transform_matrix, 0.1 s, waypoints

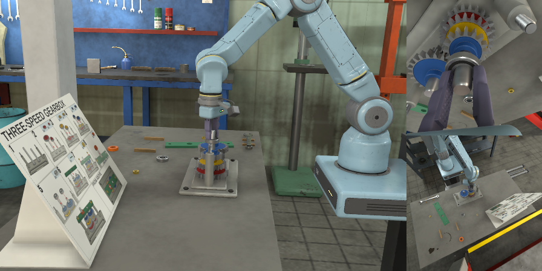R 540 120 148, 0 0 -100, 52 85 0, 24. Base. Camera 494 1226 448, 6 -96 -26, -100 -6 2
matrix: -0.853 0.522 0.000 0.540 0.522 0.853 0.002 0.120 0.001 0.002 -1.000 0.148; gripper: 0.024
base: 0.000 0.000 0.000

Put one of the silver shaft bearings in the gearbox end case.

matrix: -0.846 0.533 -0.005 0.539 0.533 0.846 0.002 0.118 0.006 -0.001 -1.000 0.114
